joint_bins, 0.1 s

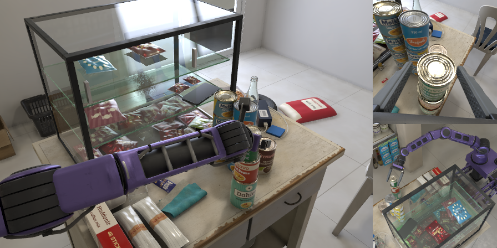R joints -136 -64 -125 52 -5 39 126, 807 -160 1022, 74 38 -56, 46 -89 0, 80. Torso joints 54. Camera 260 -613 1550, 49 66 -57, 80 -59 0

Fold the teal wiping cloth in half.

132 133 130 133 129 129 129 255 128
